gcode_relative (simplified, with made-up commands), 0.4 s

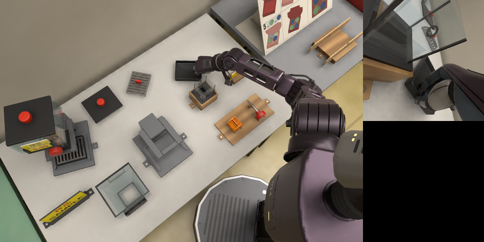R 359 -517 781, 11 -33 -94, 98 19 5, 0, tips 13 34 104, 20 45 105, 6 45 105, -8 33 50, -18 33 45. Base. Camera 304 106 1791, 8 -36 -93, -98 -21 -1

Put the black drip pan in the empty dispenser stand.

G91 G1 X-4.2 Y-3.8 Z40.1 A2.3 B-12.8 C2.2 S0.0
M100 (thumb) 0.2 -4.3 2.7
M100 (middle) -0.6 0.5 -0.3
M100 (ring) 0.1 0.9 -0.9
M100 (little) -0.1 1.0 -0.9
